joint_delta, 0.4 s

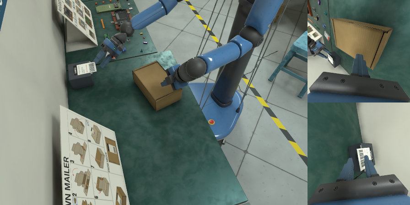R joints -1 18 57 28 -19 70, 713 -166 91, 84 17 -51, 53 -11 84, 34. L joints 9 3 95 36 -88 -5, 505 151 128, 25 -56 -79, 4 82 -57, 0. Torso joints 790. Base. Camera 855 728 870, -27 -54 -80, -88 47 -2

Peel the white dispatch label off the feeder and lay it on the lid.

R508553411580526414500 L501500500502498500500 B500500500
